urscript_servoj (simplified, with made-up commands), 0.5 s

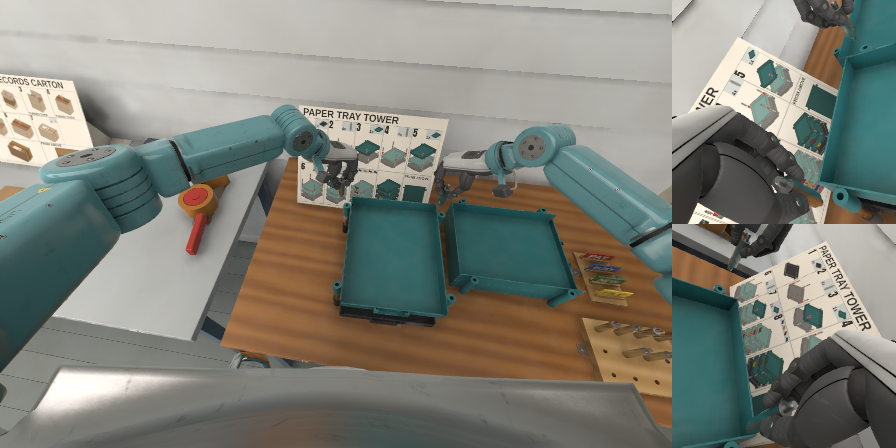R joints 49 45 -50 82 73 -56 -22, 541 -252 219, 0 0 -100, 72 69 0, 8, tips 15 35 124, 24 56 126, 7 59 126. L joints 71 15 -85 67 67 -44 6, 564 2 218, 0 -1 -100, -67 74 -1, 8, tips 15 -34 124, 24 -57 125, 6 -55 125. Torso joints 432. Base. Camera 104 3 717, 56 2 -83, 3 -100 0
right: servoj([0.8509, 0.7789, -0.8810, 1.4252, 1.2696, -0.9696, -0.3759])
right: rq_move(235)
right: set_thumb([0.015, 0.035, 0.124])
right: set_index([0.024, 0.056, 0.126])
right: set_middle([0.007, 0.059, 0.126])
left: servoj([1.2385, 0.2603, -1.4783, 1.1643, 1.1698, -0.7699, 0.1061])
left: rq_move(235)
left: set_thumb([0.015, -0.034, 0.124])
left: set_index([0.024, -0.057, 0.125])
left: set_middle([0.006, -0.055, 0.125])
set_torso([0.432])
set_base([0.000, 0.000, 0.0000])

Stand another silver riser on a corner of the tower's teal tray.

right: servoj([0.8133, 0.7902, -0.8735, 1.3936, 1.2945, -0.9334, -0.4360])
right: rq_move(255)
right: set_thumb([0.014, 0.039, 0.123])
right: set_index([0.024, 0.054, 0.125])
right: set_middle([0.006, 0.057, 0.125])
left: servoj([1.2100, 0.2156, -1.4876, 1.1195, 1.1387, -0.7433, 0.1188])
left: rq_move(255)
left: set_thumb([0.015, -0.037, 0.124])
left: set_index([0.024, -0.056, 0.125])
left: set_middle([0.006, -0.054, 0.125])
set_base([0.000, 0.000, 0.0001])
